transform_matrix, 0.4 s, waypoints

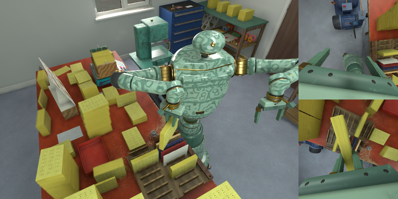R 376 -257 433, 6 -5 -100, -59 -81 0, 24. L 409 247 412, 24 0 -97, 1 -100 0, 110. Base. Camera 961 -401 1156, -73 5 -68, 11 99 -4
right matrix: 0.804 -0.591 0.059 0.376 -0.589 -0.806 -0.049 -0.257 0.076 0.005 -0.997 0.433; gripper: 0.024
left matrix: 0.970 0.013 0.243 0.409 0.013 -1.000 -0.001 0.247 0.243 0.004 -0.970 0.412; gripper: 0.110
base: 0.000 0.000 0.000

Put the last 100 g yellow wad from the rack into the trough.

right matrix: 0.801 -0.595 0.059 0.375 -0.593 -0.804 -0.048 -0.258 0.076 0.003 -0.997 0.433; gripper: 0.022
left matrix: 0.970 0.013 0.244 0.408 0.013 -1.000 0.001 0.246 0.244 0.003 -0.970 0.412
base: -0.032 -0.033 -0.101
